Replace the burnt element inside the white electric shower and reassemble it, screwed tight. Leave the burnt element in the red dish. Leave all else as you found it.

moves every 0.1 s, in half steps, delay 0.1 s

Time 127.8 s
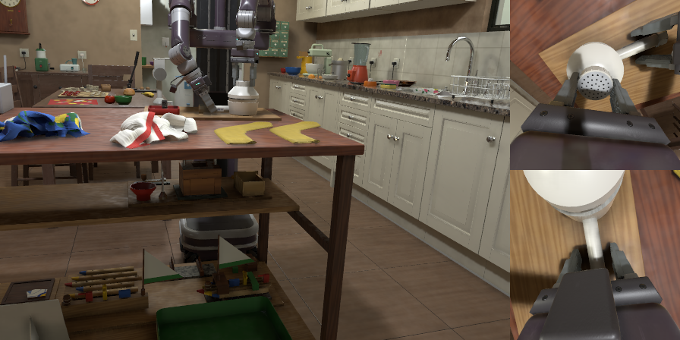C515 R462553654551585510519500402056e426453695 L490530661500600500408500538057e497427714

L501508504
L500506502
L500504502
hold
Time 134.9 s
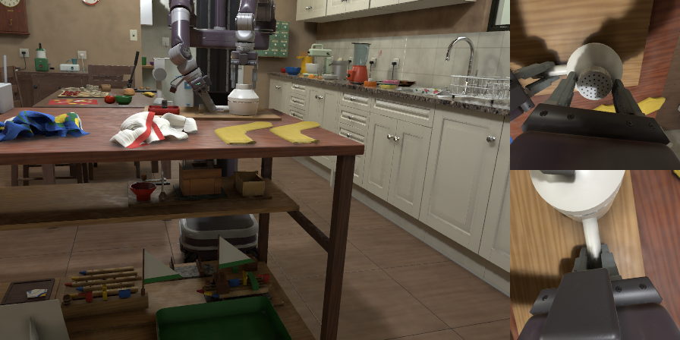C515 R462553654551585510519500402025e426453695 L490532660500600500600500501067e497430714

L501498504498380500500
L500498502498386500500
L500498502500424500500
hold
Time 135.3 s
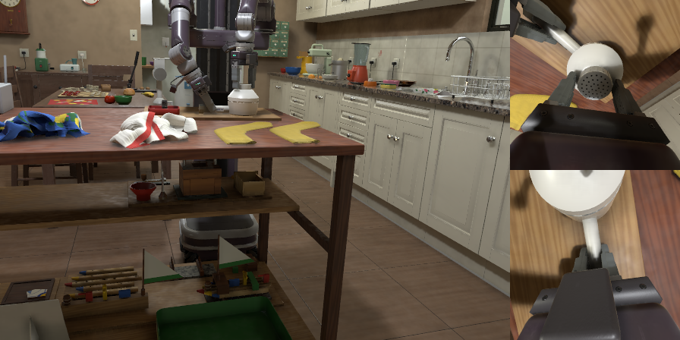C515 R462553654551585510519500402025e426453695 L490532660500600500567500574067e497430714

Le503496495
hold
hold
L501498504498500500460
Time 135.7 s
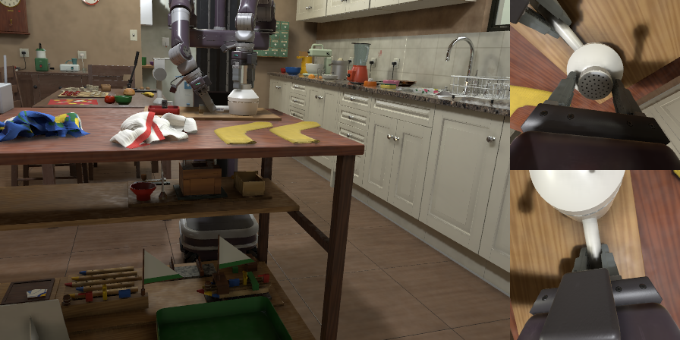C515 R462553654551585510519500402025e426453695 L489532660500600500563499578067e497430714

L501498504498500500460
L500498502500500500460
L500498502500500500490
L500498502500504500490
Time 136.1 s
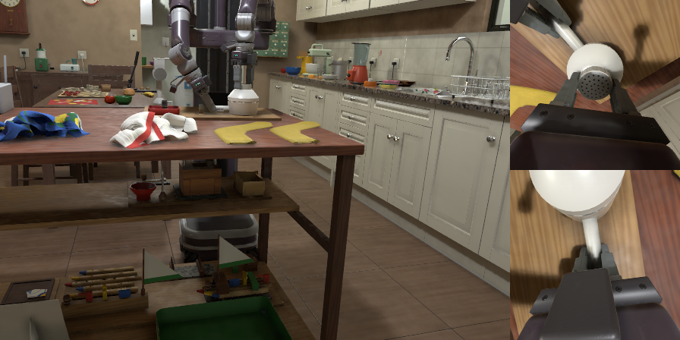C515 R462553654552585510519500402025e426453695 L489532660500600500563500578057e497430714

L500498502500544500490
L500498502500590500500
L501498504500614500500
L500498502500618500500
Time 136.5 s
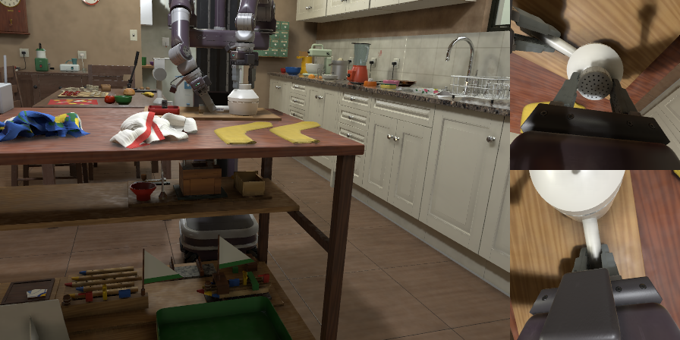C515 R462553654552585510519500402025e426453695 L489532660500600500589500546057e497430714

L500498502500620500500
L501498504500620500500
L503498504500620500500
L502498502500620498500
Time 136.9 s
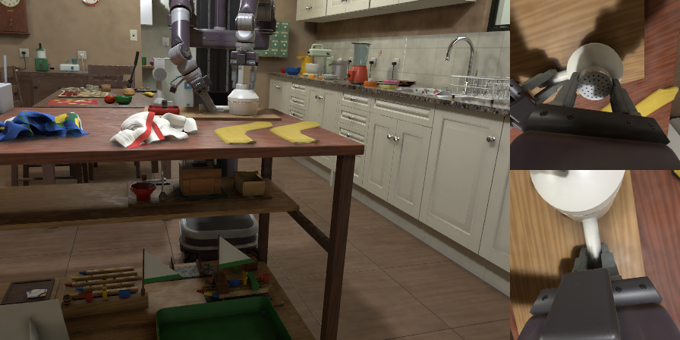C515 R462553654551585510519500402025e426453695 L489533661500600500592500462057e497430714

L502498502500620498500
L502498502500620498500
L502498502500620498500
L502498502500620498500
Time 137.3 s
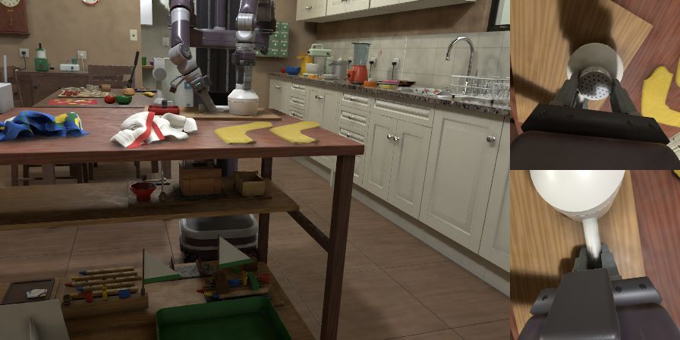C515 R462553654552585510519500402025e426453695 L489533661499600500531500405057e497430714

L502498502500620498500
L502498502498620498500
L502498502498620498500
L502498502498620498500
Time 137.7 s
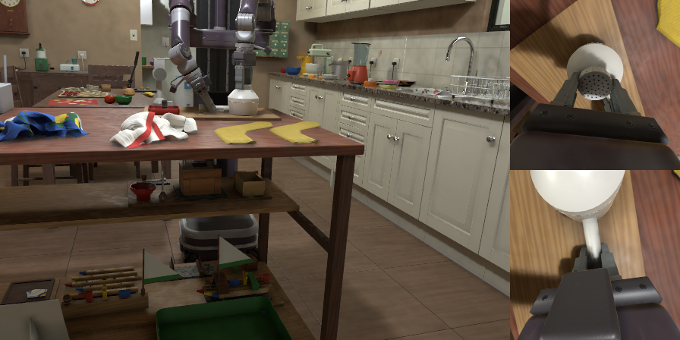C515 R462553654552585510519500402025e426453695 L489533661500600500456500410057e497431714

L502498502500620498500
L502498502500614500500
L502498502500576500500
L500498502498532500500
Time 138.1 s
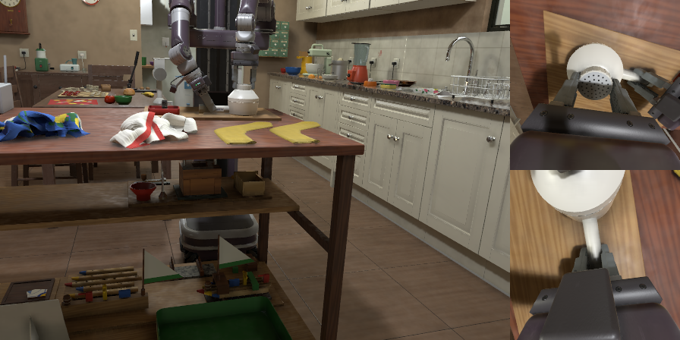C515 R462553654551585510519500402025e426453695 L489533661500600501402500482057e497431714

hold
hold
L502498502500500500510
hold
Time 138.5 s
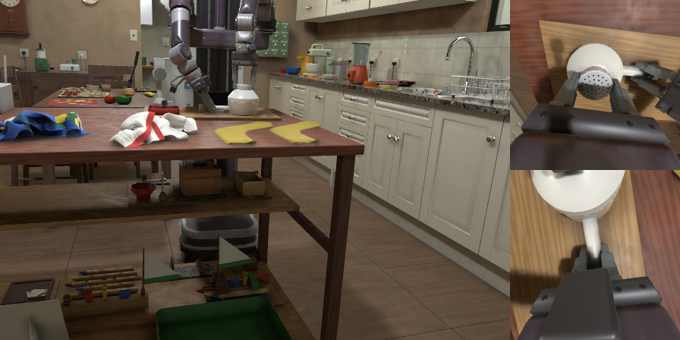C515 R462553654552585510519500402025e426453695 L489533661500600500401500488057e497431714

hold
L501498504
L499498504498494500500
L500498502498456500500
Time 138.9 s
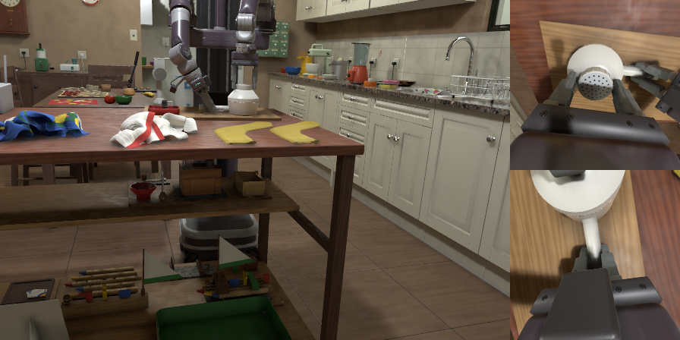C515 R462553654551585510519500402025e426453695 L490533660500600500401500488067e497431714

L500498502500412500500
L500498502500386500500
L501498504500380500500
L501498504500380500500
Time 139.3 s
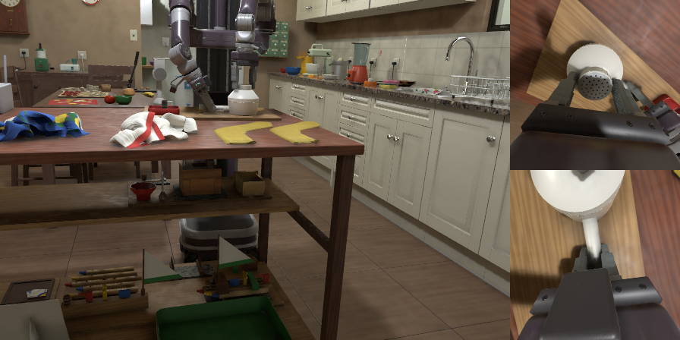C515 R462553654551585510519500402025e426453695 L489533660500600500427500431067e497431714

L500498502500380500500
L500498502500380500500
L500498502500380500500
L501496504498380500500
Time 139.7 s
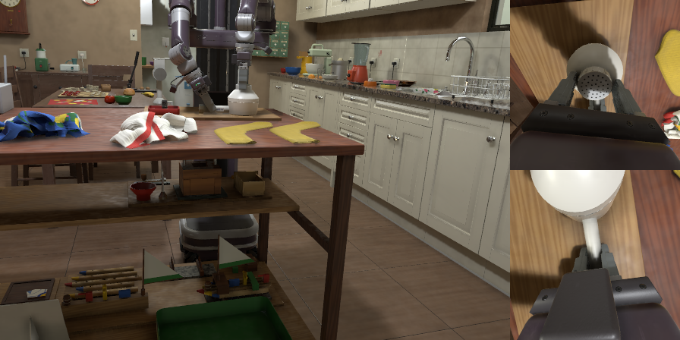C515 R462553654551585510519500402025e426453695 L489533660500600500505500400067e497431714

L501498504498378500500
L500498502500380502500
L502498502500380502500
L502498502500380500500
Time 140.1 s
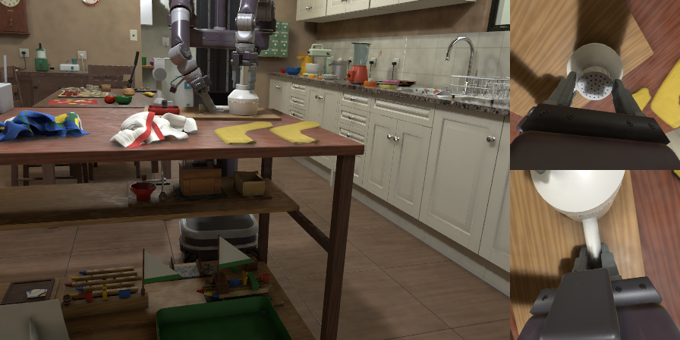C515 R462553654551585510519500402025e426453695 L489533661500600500573500432067e497431714

L501498504500380500500
L499498504500382500500
L500498502500380500500
L500498502498380500500
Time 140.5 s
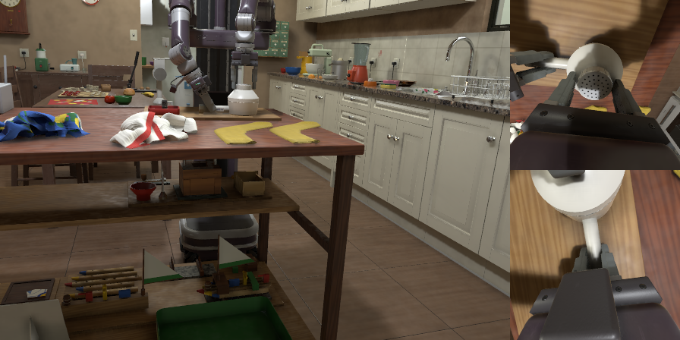C515 R462553654551585510519500402025e426453695 L489533661500600500597500522067e497431714

L500498502498384500500
L501496504500424502500
L501498504500468502500
hold
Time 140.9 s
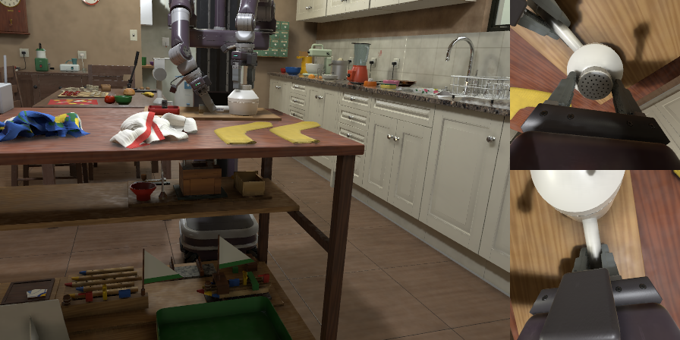C515 R462553654551585510519500402025e426453695 L489533661500600500563500578067e497431714

hold
L500498502500502500460
L502498502500500500460
L502498502500500500460
